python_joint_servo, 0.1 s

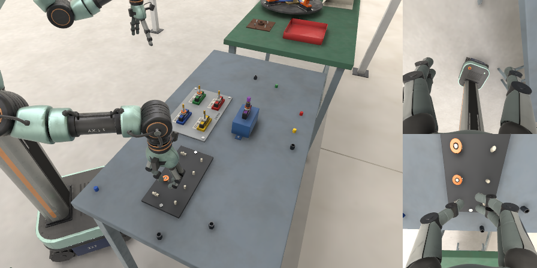R joints 4 37 77 37 -84 31, 429 -494 891, 0 0 -100, 78 -63 0, 20, tips 0 -19 146, 12 18 147, -12 18 146. L joints 19 4 93 4 -111 109, 509 258 994, 0 0 -100, 31 -95 0, 126, tips 0 75 145, 12 -74 147, -12 -74 147. Torso joints 885. Base. Camera 382 -944 1512, 23 67 -70, 94 -33 0
right.servo_j([0.078, 0.653, 1.343, 0.654, -1.462, 0.542])
right.gripper.move(0.020)
right.move_thumb(0.000, -0.019, 0.146)
right.move_index(0.012, 0.018, 0.147)
right.move_middle(-0.012, 0.018, 0.146)
left.servo_j([0.328, 0.063, 1.622, 0.065, -1.944, 1.894])
left.gripper.move(0.126)
left.move_thumb(0.000, 0.075, 0.145)
left.move_index(0.012, -0.074, 0.147)
left.move_middle(-0.012, -0.074, 0.147)
torso.move(0.885)
base.move(0.000, 0.000, 0.000)

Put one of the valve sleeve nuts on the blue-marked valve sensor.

right.servo_j([0.033, 0.771, 1.225, 0.794, -1.354, 0.358])
left.servo_j([0.328, 0.062, 1.621, 0.063, -1.943, 1.894])
